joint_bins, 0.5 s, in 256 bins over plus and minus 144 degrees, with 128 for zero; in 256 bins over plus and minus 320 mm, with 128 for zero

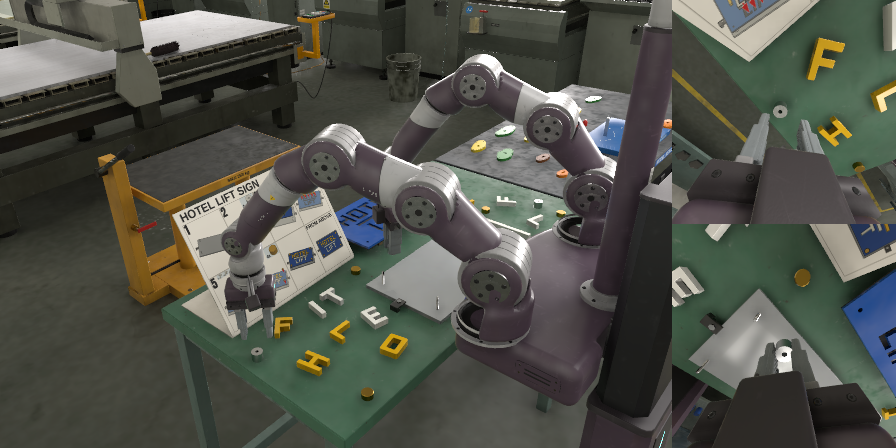R joints -18 37 16 93 -1 34 -41, 469 -59 89, 1 -1 -100, 87 -50 1, 22. L joints 21 47 12 82 0 40 -66, 494 359 74, -2 -1 -100, -70 -71 2, 41. Torso joints 722. Base. Camera -315 935 871, 61 -62 -49, -73 -68 -4

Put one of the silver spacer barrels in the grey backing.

123 130 128 126 128 128 125 4 128 130 128 127 128 127 128 112 128 128 128 128
